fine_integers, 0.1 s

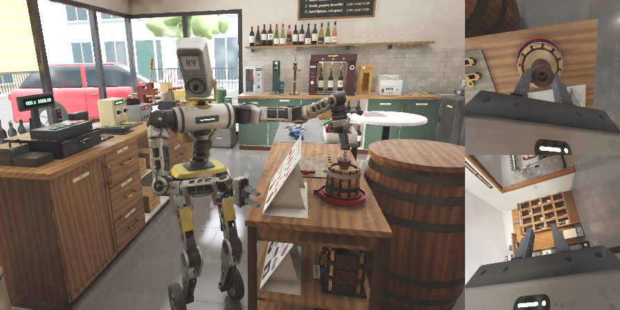R 565 11 143, 98 19 0, 0 1 -100, 35. L 466 529 266, 21 13 -97, 53 -85 -1, 40. Base. Camera 1538 -542 645, -87 41 -28, 43 90 -2
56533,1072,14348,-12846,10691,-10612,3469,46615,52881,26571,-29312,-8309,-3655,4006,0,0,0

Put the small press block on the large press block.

56534,1066,14349,-12846,10693,-10611,3469,46533,52941,26123,-29310,-8313,-3658,3008,-1,0,3
